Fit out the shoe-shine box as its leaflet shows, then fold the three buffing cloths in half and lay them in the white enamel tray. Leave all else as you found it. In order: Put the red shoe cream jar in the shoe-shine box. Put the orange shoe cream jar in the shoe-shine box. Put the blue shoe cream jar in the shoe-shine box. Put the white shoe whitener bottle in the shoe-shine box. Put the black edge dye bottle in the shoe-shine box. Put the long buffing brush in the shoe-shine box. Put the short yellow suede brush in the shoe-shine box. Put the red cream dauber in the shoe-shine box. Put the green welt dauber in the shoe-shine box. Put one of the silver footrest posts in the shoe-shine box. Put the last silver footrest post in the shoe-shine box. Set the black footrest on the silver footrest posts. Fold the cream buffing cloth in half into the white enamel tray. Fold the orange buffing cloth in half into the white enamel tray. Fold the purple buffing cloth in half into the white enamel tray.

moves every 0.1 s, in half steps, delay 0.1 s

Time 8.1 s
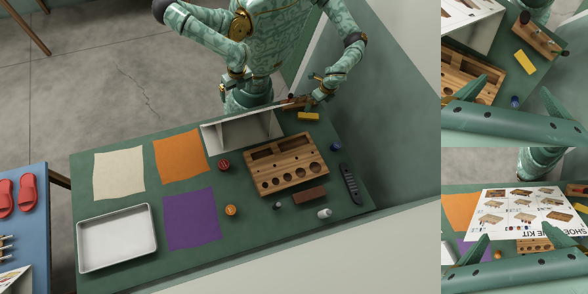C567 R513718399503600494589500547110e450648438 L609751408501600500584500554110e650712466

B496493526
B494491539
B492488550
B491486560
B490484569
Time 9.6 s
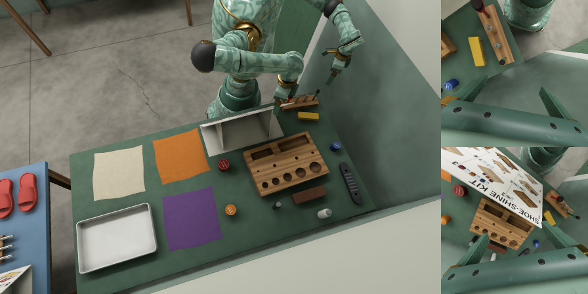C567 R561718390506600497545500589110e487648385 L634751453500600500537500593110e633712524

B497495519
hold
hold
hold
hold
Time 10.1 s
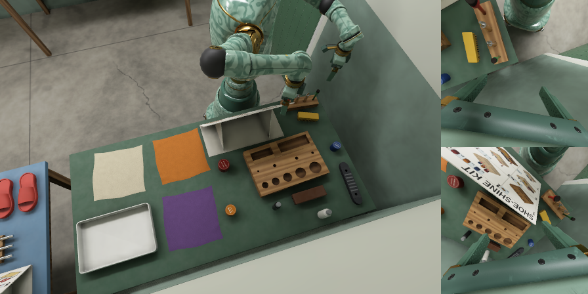C567 R566718390506600497539500592110e493648381 L635751458500600500531500595110e630712529

hold
hold
hold
L488504516500508500500
L477510533500516500500
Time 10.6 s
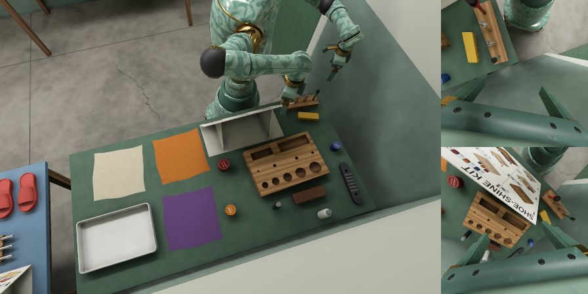C567 R566718390506600497539500592110e493648381 L635751458500600500531500595110e630712529

L464516550500524500500
L455518561500530500500
L450520568500532500500e505528559
L449522569502534501500e500530558
L450520568502534501500e499528557
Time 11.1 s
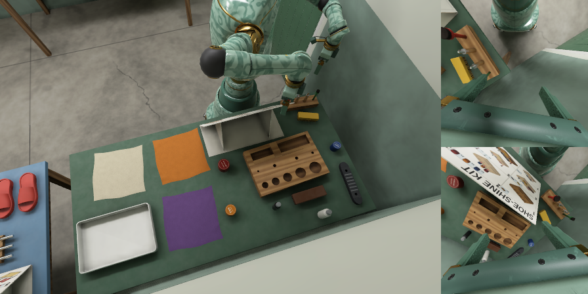C567 R566718390506600498539500592110e493648381 L624756473501600499553500585110e632717541

L450522568502534501500e496526558
L453526567502534501500e490530555
L458532564502534501500
L468540558502534501500
L473548555502532501500
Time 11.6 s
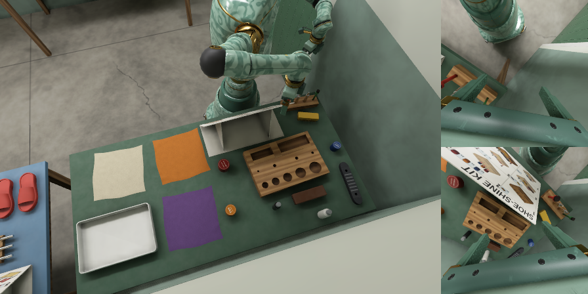C567 R566718391506600497539500592110e493648381 L612763489501600499576500565110e629725556

L476552555502532501500
L477552553502534501500e456556554
L477552553502534501500
L477552553501532498500
L477552553501532498500
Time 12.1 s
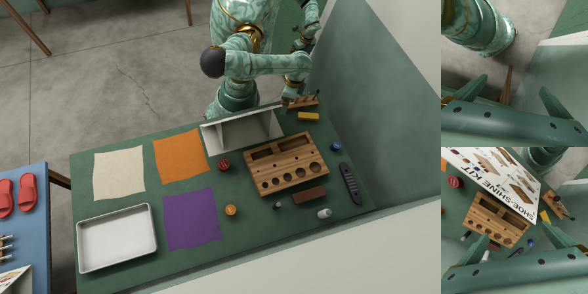C567 R566718391506600498539500592110e493648381 L606776503499600500592501539110e619739570

L477552553500534500500
L478552551500534500500e429538559
L478550551500532500500e431530558
L481540541500526500500e446518547
L488528529501518498500
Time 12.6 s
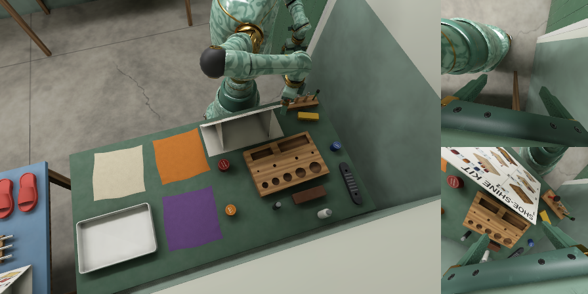C567 R566718391506600498539500592110e493648381 L600789516499600500599501511110e602748585

L495514514
L498504506500502500500
L499500502
hold
hold
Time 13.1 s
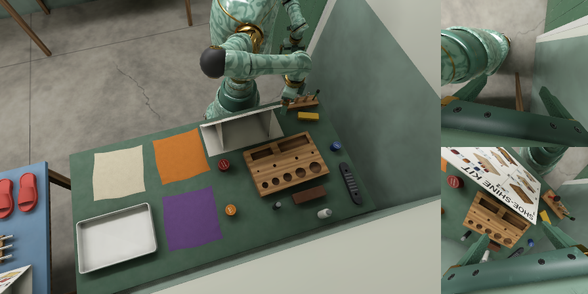C567 R566718391506600497539500592110e493648381 L599792519500600500600500505110e598749590

B504496500
B510490500
B517483500
B523478500
B528473500
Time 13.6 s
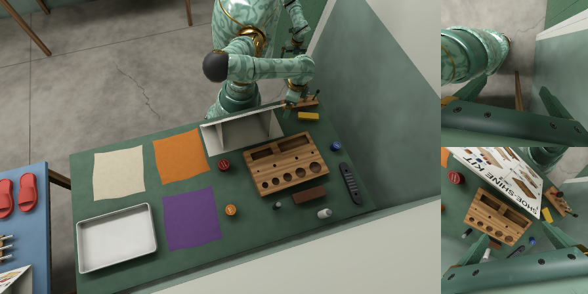C567 R569718384506600497539500592110e495648376 L602792513500600500600500505110e600749585

B530471500
B530471500
B528473500
B524476500
B519482501
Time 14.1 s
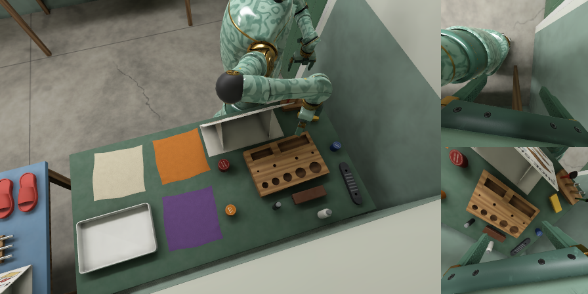C567 R579718366506600497539500592110e505648358 L612792494500600500600500505110e610749567

B512489501
hold
hold
hold
hold
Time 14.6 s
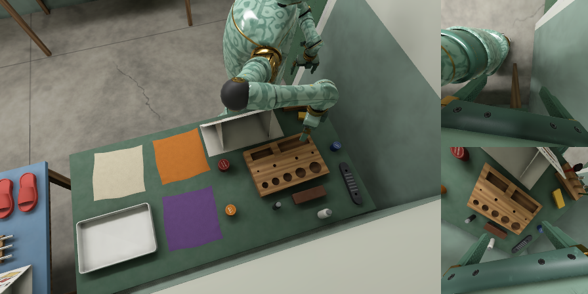C567 R582718361506600497539500592110e509648351 L614792489500600500600500506110e613749561

hold
hold
hold
hold
R500502497500504500500
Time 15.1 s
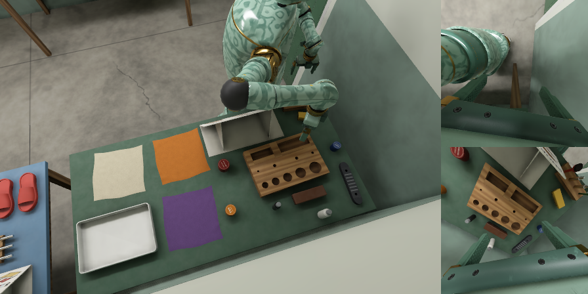C567 R582718361506600497539500592110e509648351 L614792489500600500600500506110e613749561

R497508490500510500500
R495516484501518498500
R491524475503528500500e493502502
R486532466504536498500e491500505
R482542458504544498500e488500506
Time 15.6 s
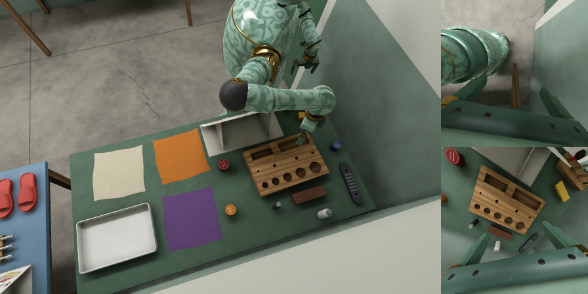C567 R581722357506600498553498585110e508649351 L614792489500600500600500506110e613749561

R474548452501552498500
R463556449501558498500
R452562448503564500500
R440566446504570498500
R429570448503574500500
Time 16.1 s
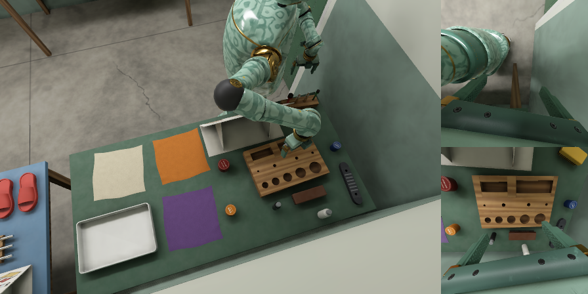C567 R572736344507600498587495548110e504651352 L614792489500600500600500506110e613749561

R417574454503576500500
R406576461502578501500
R398576472502578501500
R389574483503576502500
R386570493503574502500
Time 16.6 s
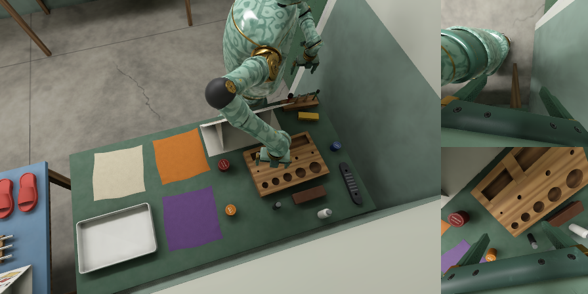C567 R549756334506600497598494481110e497653355 L614792489500600500600500506110e613749561

R385566505503572502500e471512515
R389558516503568502500e469512517
R395552525503562502500e474510518
R403546531504556505500
R415538535505550504500
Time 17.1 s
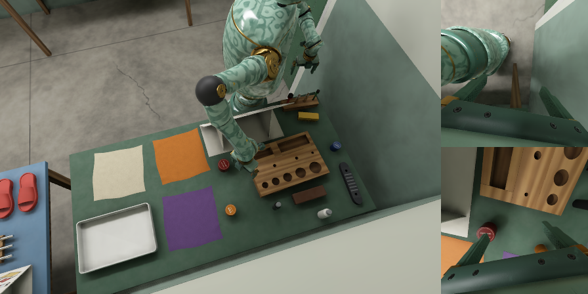C567 R521772336503600497570496428110e490655359 L614792489500600500600500506110e613749561

R425530535503544502500
R436524534503536502500
R450518529503526502500
R467512523502518501500
R482506514500512503500e500500500
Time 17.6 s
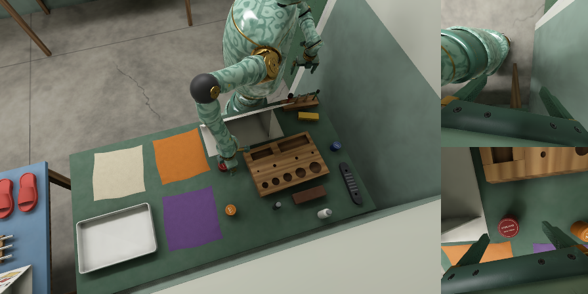C567 R504779344501600500542500409110e485657363 L614792489500600500600500506110e613749561

hold
R497500500
hold
hold
R498508503501500498491
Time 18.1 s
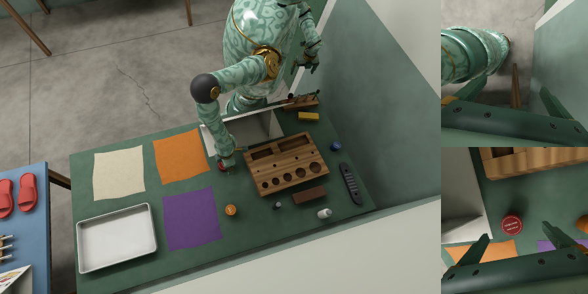C567 R502780345500600500539500408110e485657363 L614792489500600500600500506110e613749561

R496518505
R492530507
R491536505500498500492
R492540507
R495540504500500500492
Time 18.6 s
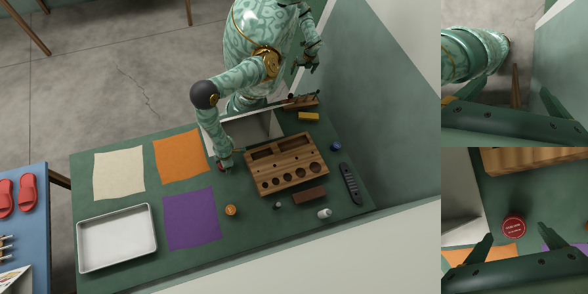C567 R501787346500600500540500408093e485662361 L614792489500600500600500506110e613749561

R499532502
R500522500500500500492
R500510500
R499504502499500502497
hold
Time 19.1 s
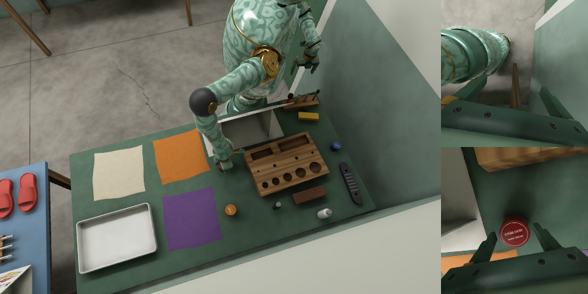C567 R500793347500600501539500408074e483669358 L614792489500600500600500506110e613749561

R500498500
hold
R500498500500500500492
R500500500
R500500500500500500492
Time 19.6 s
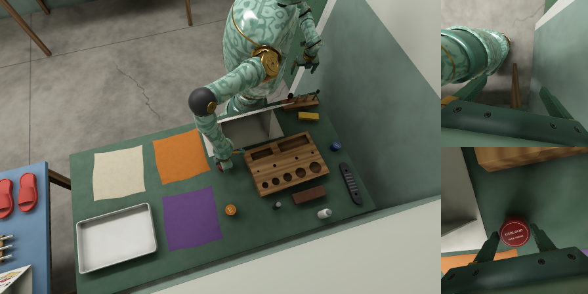C567 R500793347500600500539500408066e483669359 L614792489500600500600500506110e613749561

hold
R500500500500500500492
hold
hold
hold
R501478498500500500492
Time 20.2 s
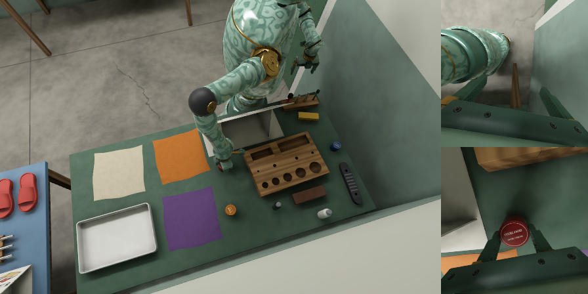C567 R500793347500600500539500408057e483669359 L614792489500600500600500506110e613749561

R502454497
R506434495e516436515
R517428491500496497500e522436517
R543448483501486498500e524458501
R570474475500474500500
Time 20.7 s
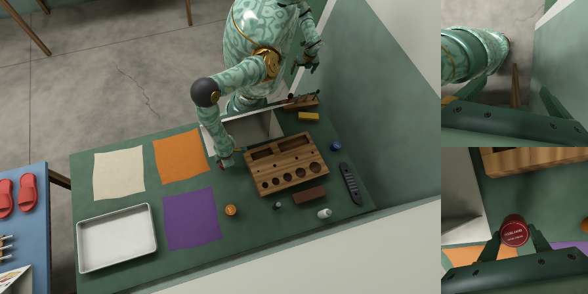C567 R502781345500600500540500408057e486658362 L614792489500600500600500506110e613749561

R587492469500468500500
R590496468500466500500
R590496468500466500500
R590496471500466497500
R593498481500470497500
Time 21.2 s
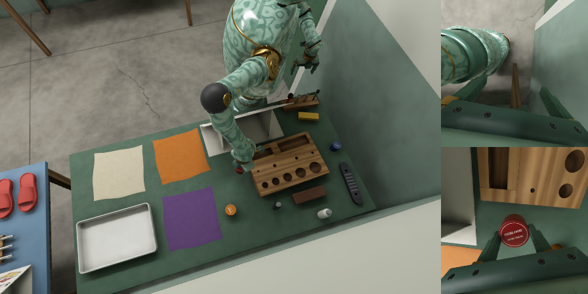C567 R523778338499600500563501423057e494658354 L614792489500600500600500506110e613749561

R593500494500474500500e526536467
R594502502500476500500
R596502506498478499500
R595502508498478499500
R595502508500478500500
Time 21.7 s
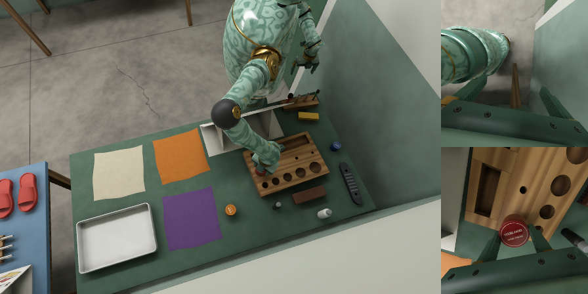C567 R548778337500600500580500440057e502667345 L614792489500600500600500506110e613749561

R595504508501478498500
R595504508501478498500
R595502508498478499500
R597502509498478499500
R597502509498478499500
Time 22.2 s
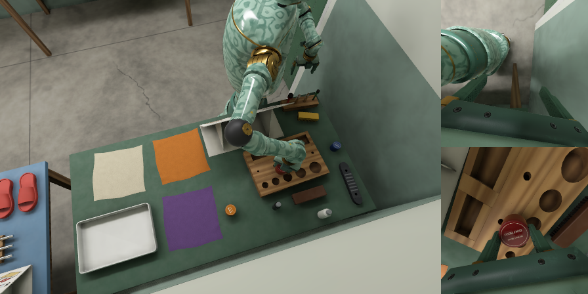C567 R572779339500600501590500457057e513683337 L614792489500600500600500506110e613749561

R595502508500478500500
R595502508500478500500
R598502507498478499500
R597502509498478499500e577560501
R592502508500480497500
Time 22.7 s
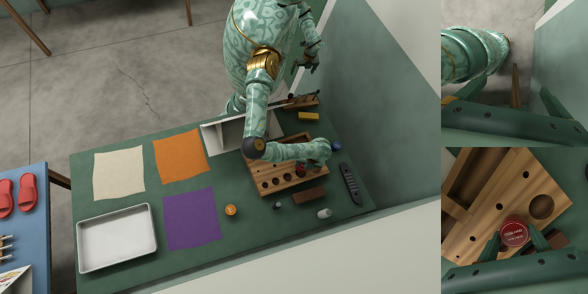C567 R597780341499600501597501475057e529705334 L614792489500600500600500506110e613749561

R575500505498484499500
R550502503498488499500
R526500502
hold
hold
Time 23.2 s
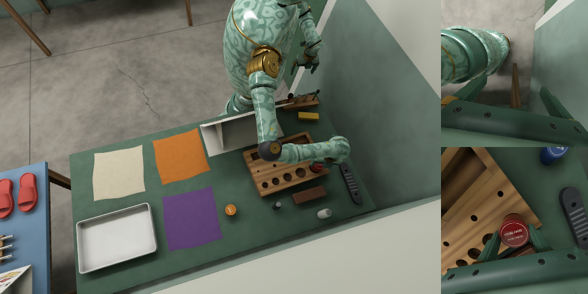C567 R614781343500600500599500488057e544713336 L614792489500600500600500506110e613749561

hold
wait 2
R498502499
R497508498
R494510498
R496510499
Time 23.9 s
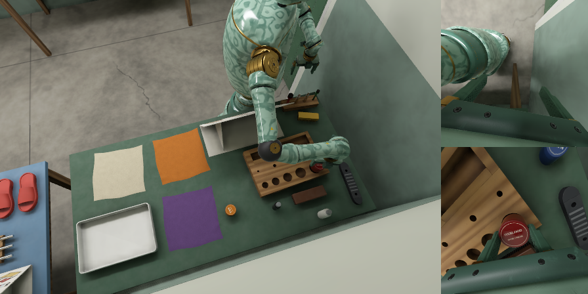C567 R614781342500600500599500487057e543713336 L614792489500600500600500506110e613749561

R498510499
R500510500
R499510502
R499510502
R500510500
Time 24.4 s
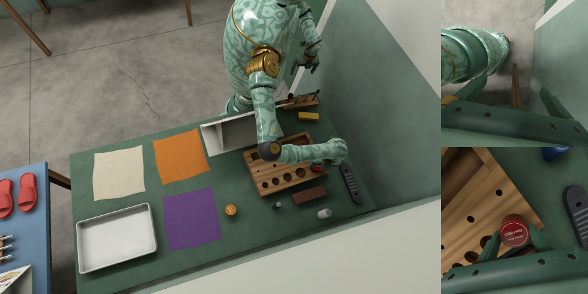C567 R614784342500600500599500487057e543714336 L614792489500600500600500506110e613749561

R500510500
R499512502
R499512502
R500510500
R500510500
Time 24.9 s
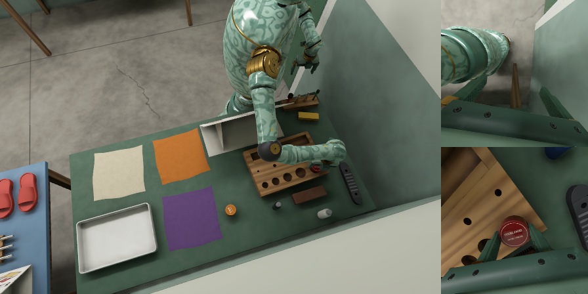C567 R613788342500600500599500487057e544715336 L614792489500600500600500506110e613749561

R500508500
R500498500
hold
hold
hold
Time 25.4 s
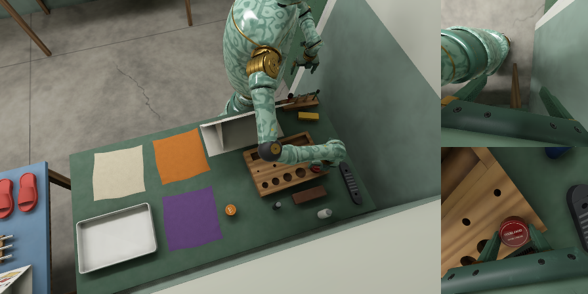C567 R614788342500600500599500487057e544715337 L614792489500600500600500506110e613749561

hold
hold
R500500500500500500511
hold
hold
